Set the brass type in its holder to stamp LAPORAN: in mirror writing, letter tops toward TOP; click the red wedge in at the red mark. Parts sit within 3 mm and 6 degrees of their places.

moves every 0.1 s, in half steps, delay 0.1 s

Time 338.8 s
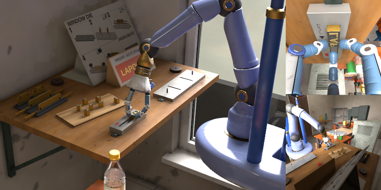C527 R491719636475590464547478415022t500479646i518511646m487507644e575619659

Rm494504502
Rt500498500m495503501
Rt500498501m497502501
R500496500t500497501
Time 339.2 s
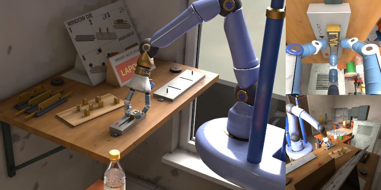C527 R491719636475590464547479415031t500477646i521512646m480512646e575619659

R501488502
R499476503500498500500t500499500
R492466506501494497500t500501500
R475464517506482495500
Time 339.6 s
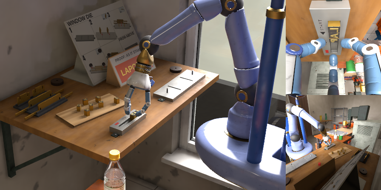C527 R490716637476590464548479415034t500474647i521512647m479512647e576619658

R455466531512468494500e453520517
R431474550519454493500
R416486565525442492500
R407504574530436494500
